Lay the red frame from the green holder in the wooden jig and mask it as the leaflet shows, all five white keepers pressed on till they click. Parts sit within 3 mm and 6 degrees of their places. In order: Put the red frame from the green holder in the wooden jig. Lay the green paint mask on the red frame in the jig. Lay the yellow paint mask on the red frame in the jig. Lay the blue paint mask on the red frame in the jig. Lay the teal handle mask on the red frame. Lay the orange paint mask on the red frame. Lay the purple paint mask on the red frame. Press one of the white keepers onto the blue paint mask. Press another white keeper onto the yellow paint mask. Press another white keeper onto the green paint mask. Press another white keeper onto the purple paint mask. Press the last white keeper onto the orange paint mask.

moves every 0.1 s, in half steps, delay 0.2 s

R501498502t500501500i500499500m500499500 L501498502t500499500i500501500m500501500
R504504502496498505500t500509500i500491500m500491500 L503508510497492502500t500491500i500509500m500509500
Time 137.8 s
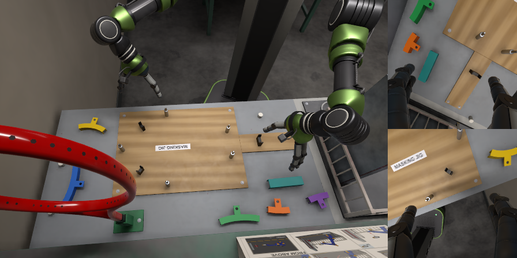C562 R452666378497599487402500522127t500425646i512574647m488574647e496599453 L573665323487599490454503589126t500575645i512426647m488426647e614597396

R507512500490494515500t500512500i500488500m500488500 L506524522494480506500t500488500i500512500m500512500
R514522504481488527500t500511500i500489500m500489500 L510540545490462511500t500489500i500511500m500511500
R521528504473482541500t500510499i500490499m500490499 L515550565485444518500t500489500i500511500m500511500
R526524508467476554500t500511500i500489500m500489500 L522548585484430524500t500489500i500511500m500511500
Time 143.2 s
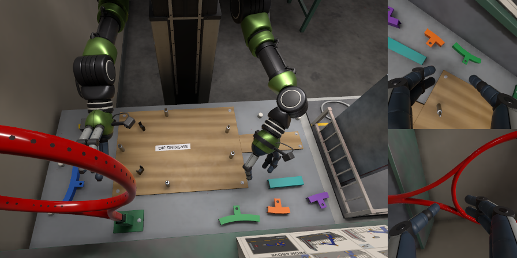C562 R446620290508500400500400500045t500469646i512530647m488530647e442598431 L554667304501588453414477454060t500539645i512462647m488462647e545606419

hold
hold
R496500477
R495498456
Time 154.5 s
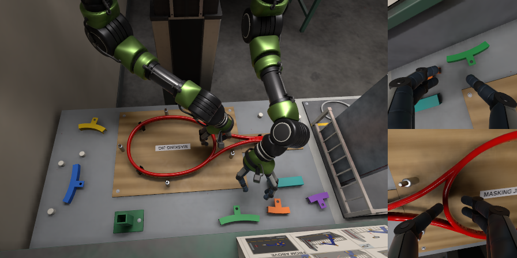C562 R518686337492600496401491492032t500475645i512524647m488524647e438610389 L552679289507584445414533540049t500534646i512467647m488467647e552610397

R387452411474512467500 L497526463512586472500
R387458411467514468500 L496528461514586476500
R387460411462516471500 L496530458518588480500
R390462411460518475500 L497532455520586483500
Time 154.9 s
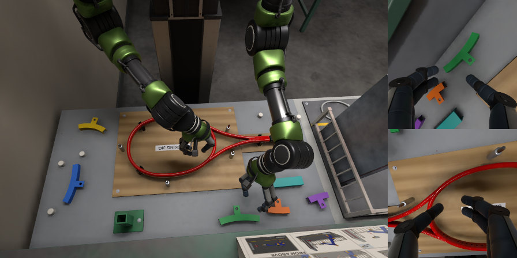C562 R501678322509598485400508498032t500475645i512524647m488524647e432608401 L551684283496586449448542575049t500534646i512467647m488467647e554609382

R394464414458518480500 L496532454522582487500
R408468426464516486500 L497530455520568491500
R428476440473512490500 L496524461517550493500
R454484465484508496500 L496516474511530496500
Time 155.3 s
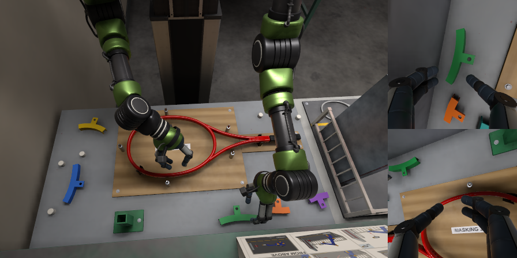C562 R485672308519591464402521504032t500475645i512524647m488524647e436606410 L551689276483592464490535593049t500534646i512467647m488467647e555604361

hold
L499500498502506499500
hold
hold
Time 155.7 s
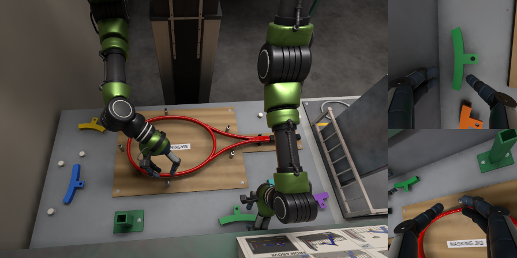C562 R479670303519588457403524505032t500475645i512524647m488524647e438606412 L550692272480594471503530595049t500534646i512467647m488467647e555599351

hold
hold
hold
R500500500
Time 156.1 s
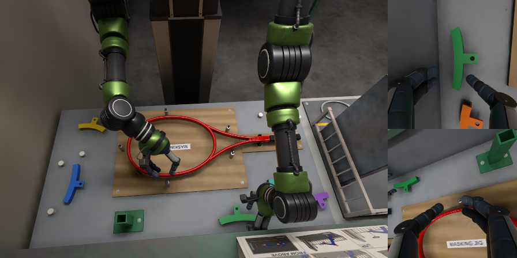C562 R479670303519588457403524505032t500475645i512524647m488524647e438606412 L550692272480593471504531595049t500534646i512467647m488467647e555599351

R500500500
L500498504
hold
hold
hold
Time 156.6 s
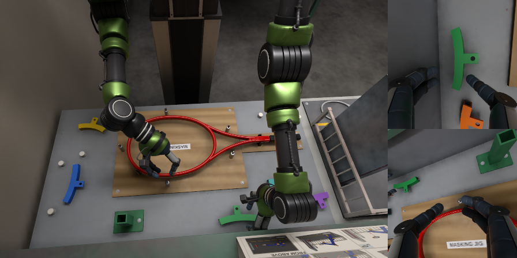C562 R479670303519588457403523505032t500475645i512524647m488524647e438606411 L550692273480593471503531595049t500534646i512467647m488467647e555600352

L502516503t500496500i500505500m500505500
L503532505t500495500
L505546504t500495500i500506500m500506500
L502548503t500495500i500506500m500506500
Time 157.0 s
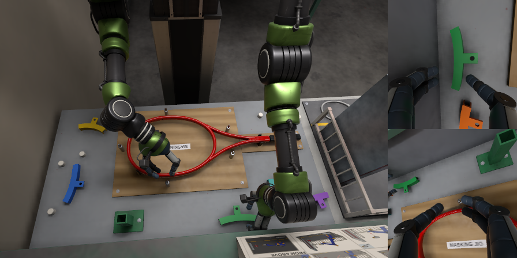C562 R479670303519588457403523505032t500475645i512524647m488524647e438606411 L550694273480593471503531595043t500531646i512470647m488470647e555599351

L501542502t500494500i500506500m500506500
L499534503t500495500i500506500m500506500
L499522503t500495500i500506500m500506500
Lt500495500i500506500m500506500
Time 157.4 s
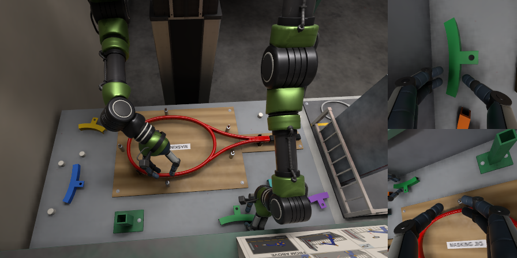C562 R479670303519588457403523506032t500475645i512524647m488524647e438606411 L551701273480593471503531595030t500525646i512477647m488477647e556596345

Lt500496501i500506500m500506500
Lt500496501i500506500m500506500
Lt500502501i500501500m500506500
Lt500499500i500503499m500502499
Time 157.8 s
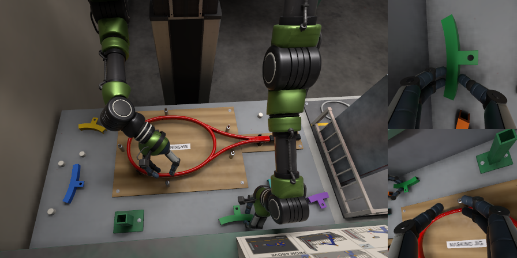C562 R479670303519588457403524505032t500475645i512524647m488524647e438606411 L551702273480594471503530595018t500518645i512482647m488483647e556595343

Lt500495498i500506498m500504498
L501504502t500492497i500508497m500506497
Lt500492497
hold
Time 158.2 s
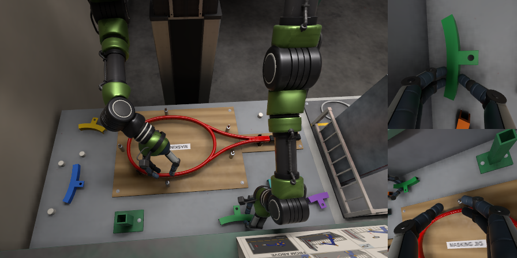C562 R479670303519588457403524505032t500475645i512524647m488524647e438606411 L551702273480594471503530595017t500517645i512483647m488484647e556595343

hold
L499480503
L497456506
L485428522497500499500
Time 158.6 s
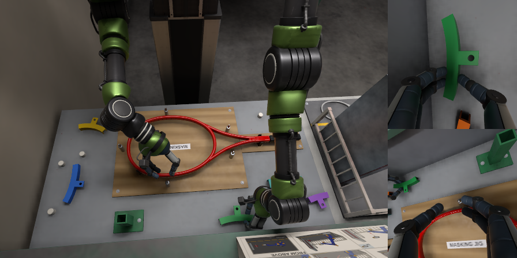C562 R479670303519588457403524506032t500475645i512524647m488524647e438606411 L551702273480594471503530595017t500517644i512483647m488484647e556595343

L471408542496500498500t500494498i500506498
L450406573494500497500t500493498i500507498
L431414600494500497500
L414432627494498497500
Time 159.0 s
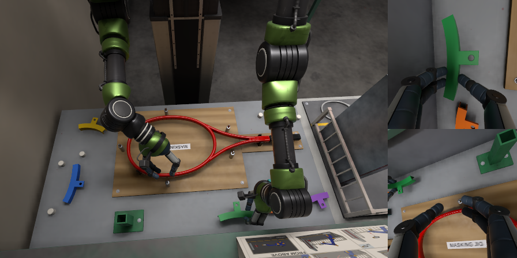C562 R479670303519588457403523505032t500475645i512524647m488524647e438606411 L547690277481593469504532595017t500518645i512483647m488484647e554603360

L405448639494498497500
L402464645495498499500
L400474646494498501500
L399482647
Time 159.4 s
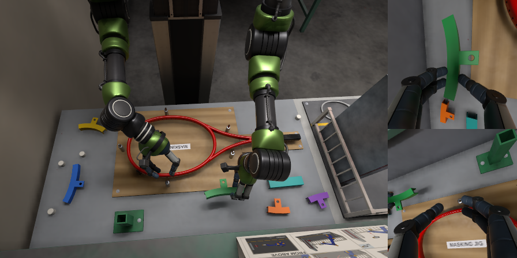C562 R479670303519588457403524505032t500475645i512524647m488524647e438606411 L533681297484593466503535594017t500518645i512484647m488484646e551609385

L400486649
L400492649500500504500
L400496649
L400502649503500505500
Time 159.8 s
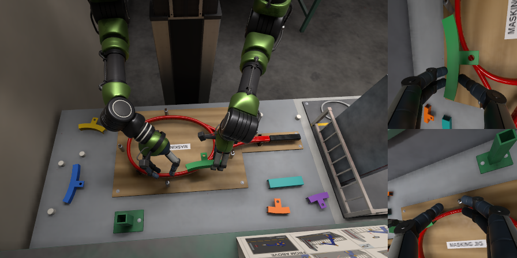C562 R479670303519588457403524505032t500475645i512524647m488524647e438606411 L517678320484592464502537593017t500518645i512484647m488484646e556609404

L401508648506500506500
L401512648507500505500
L400516646510500506500
L403520643509500504500
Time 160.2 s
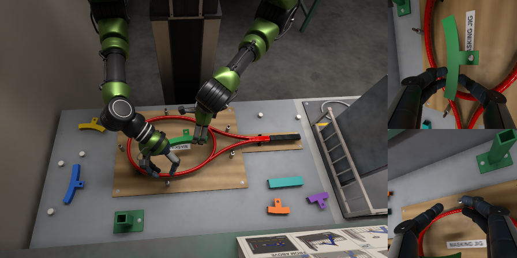C562 R479670303519588457403523505032t500475645i512524647m488524647e438606411 L502679343483592465501536593017t500518645i512484647m488484646e567607410

L409522634511502503500
L428526610
L448528577
L469526546505500501500
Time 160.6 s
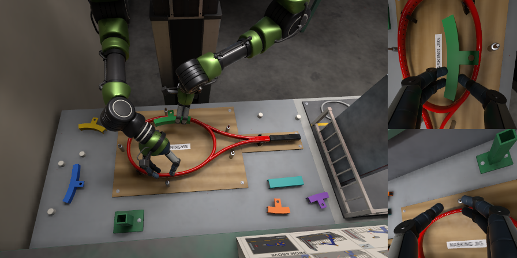C562 R479670303519588457403523506032t500475645i512524647m488524647e438606411 L487682364482593469501532595017t500518645i512484647m488484646e571607404

hold
Lt500493498i500505498m500504499
L499502505t500495498i500504498m500503499
hold
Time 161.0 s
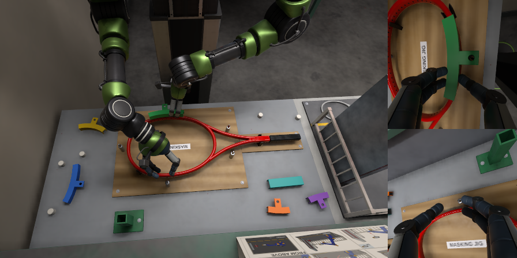C562 R479670303519588457403524505032t500475645i512524647m488524647e438606411 L483685369481594471501530595017t500518645i512484647m488484646e570608402

hold
L501500502
hold
hold
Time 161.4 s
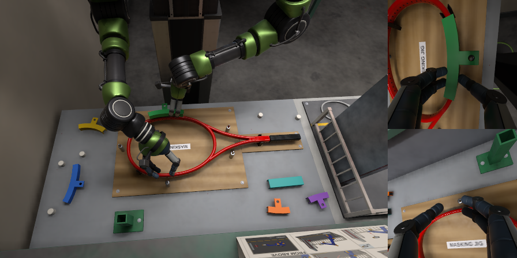C562 R479670303519588457403524505032t500475645i512524647m488524647e438606411 L483686369481594471501530595017t500518645i512483646m488484646e571608402

L502506499504502502500
L503512498508502502500
L503520498
L502524499
L502526499
L500528500
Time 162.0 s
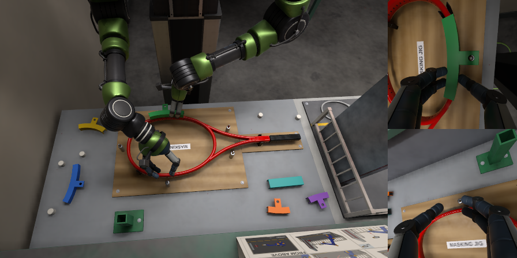C562 R479670303519588457403524505032t500475645i512524647m488524647e438606411 L484688369480595474502527596017t500518645i512483646m488484646e569608402

L500526500
L501524502
L500516500
hold
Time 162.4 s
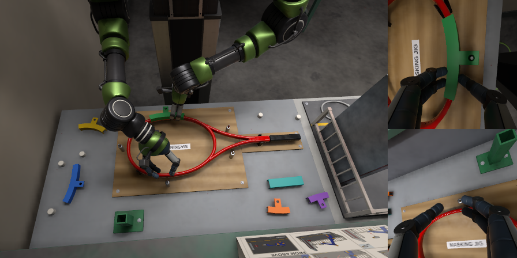C562 R479670303519588457403524505032t500475645i512524647m488524647e438606411 L484692369480595475502526596017t500518645i512483646m488484646e568608402

hold
hold
R485502486503508501500t500495500i500505500m500505500 L501502502t500496499i500503499m500503499
R464506470506518503500t500490500i500509500m500509500 Lt500499500i500501500m500501500
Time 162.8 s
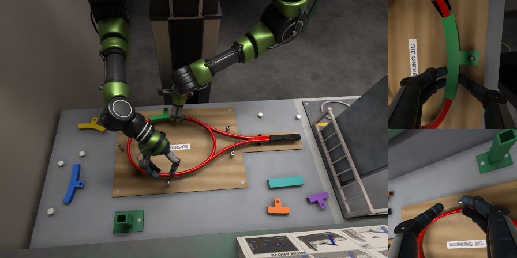C562 R479670303519588457403524505032t500475645i512524647m488524647e438606411 L484694369480595475502526596017t500518645i512483646m488484646e568608401

R434510446510534508500 Lt500501500i500499500m500499500
R407510432512546509500t500495500 L500498500t500503500i500498500m500498500
R379510427513554511500 L500480500t500504500i500497500m500496500
R362508435513558511500 L502458496501498502500t500505500i500495500m500495500
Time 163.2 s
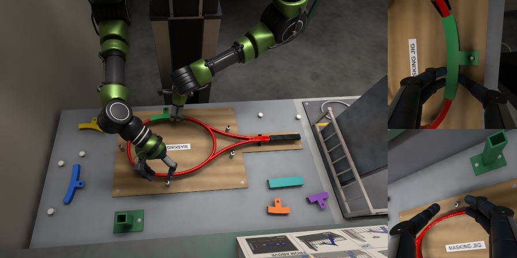C562 R473671298512590458404521517048t500467646i512532647m488532647e440607407 L484694369480595475502526596019t500519645i512482647m488483647e568608401

R348508450513558511500 L521438472503486505500t500504500i500494500m500493500
R340506469511558510500 L541430443505468509500t500503501
R337506491510554508500 L567436412505448513500t500502501
R338506512510552508500 L582446391507434517500
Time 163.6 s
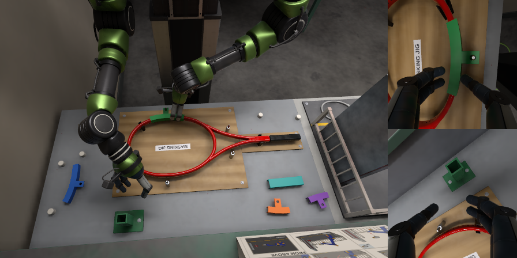C562 R451673288496593464413514546050t500466646i512533647m488533647e444609400 L485687367480595475498525597030t500524645i512477647m488477647e570607405

R340508536510550508500 L591458379506424522500t500501500
R344510554511546507500 L595464373505418525500
R351512574510544506500 L596470374504414526500
R360514589510540506500 L595472373501412525500
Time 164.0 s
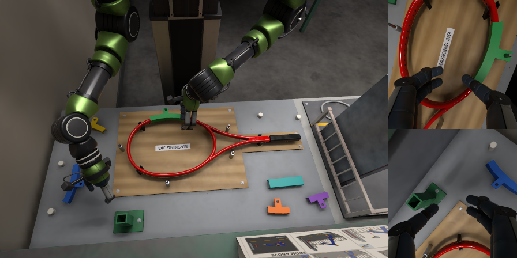C562 R425674289484595472429508570050t500466646i512533647m488533647e447609399 L497679350480594472463518591033t500526646i512475647m488475647e568606416

R373514607509538504500 L596474372498412524500
R388514621511536503500 L597474369495414524500
R403514636510534501500 L595474373494420522500
R418516645509532499500 L591476382493430520500
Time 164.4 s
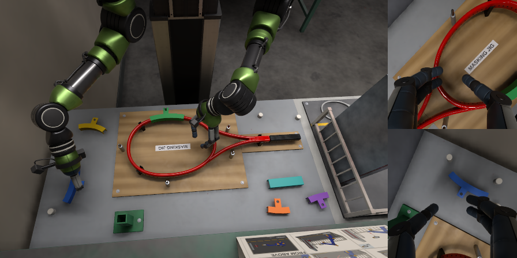C562 R403677303477596481445504584050t500466646i512533647m488533647e452608400 L512674329481592465423509564034t500526646i512475647m488475647e558606419

R435516654508532498500 L575480403495446515500
R452518660508532498500 L556484425496464509500
R469520664505534497500 L534490455498480504500
R484526662505534497500
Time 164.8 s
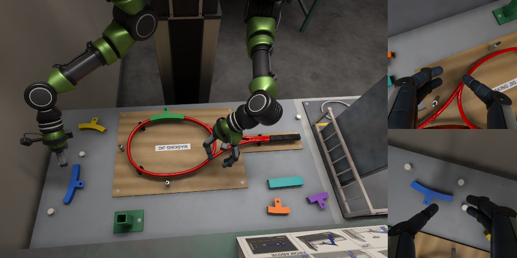C562 R389679326476597489461500592050t500466646i512533647m488533647e463606401 L525671311486589457405500532034t500526646i512475647m488475647e553608414

R501538652502534496500
R513550634501532495500
R518558598501524497500
R515554561502516499500
